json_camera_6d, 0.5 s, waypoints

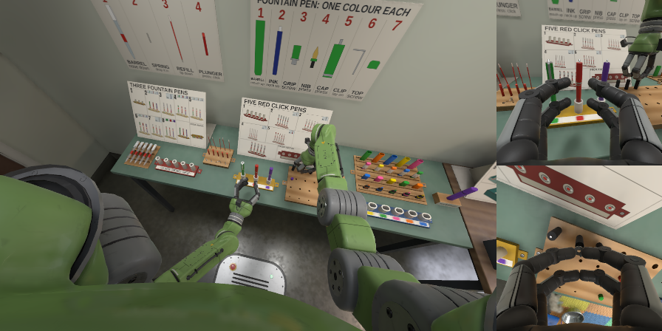R 276 18 903, 0 52 86, 98 -15 9, 6, tips 18 -11 131, 18 11 130, -18 7 129, -18 -7 129. L 10 81 815, 36 -79 50, 93 31 -19, 25, tips 18 20 147, 18 -21 146, -18 -20 146, -18 21 147. Base. Camera 838, 0 -52 -86
{"right": {"position": [0.276, 0.018, 0.903], "rotation": [-0.174, -0.844, 0.508, 0.985, -0.148, 0.092], "gripper": 0.006, "thumb": [0.018, -0.011, 0.131], "index": [0.018, 0.011, 0.130], "middle": [-0.018, 0.007, 0.129], "ring": [-0.018, -0.007, 0.129]}, "left": {"position": [0.010, 0.081, 0.815], "rotation": [0.006, -0.531, -0.847, 0.934, 0.307, -0.185], "gripper": 0.025, "thumb": [0.018, 0.020, 0.147], "index": [0.018, -0.021, 0.146], "middle": [-0.018, -0.020, 0.146], "ring": [-0.018, 0.021, 0.147]}, "base": [0.000, 0.000, 0.000]}

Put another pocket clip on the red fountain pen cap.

{"right": {"position": [0.277, 0.016, 0.896], "rotation": [-0.158, -0.846, 0.509, 0.987, -0.136, 0.081], "gripper": 0.003, "thumb": [0.018, -0.009, 0.129], "index": [0.018, 0.009, 0.129], "middle": [-0.018, 0.008, 0.129], "ring": [-0.018, -0.008, 0.129]}, "left": {"position": [0.010, 0.080, 0.816], "rotation": [0.006, -0.535, -0.845, 0.931, 0.312, -0.191], "gripper": 0.024, "thumb": [0.018, 0.020, 0.147], "index": [0.018, -0.021, 0.146], "middle": [-0.018, -0.020, 0.147], "ring": [-0.018, 0.020, 0.147]}, "base": [0.000, 0.000, 0.000]}
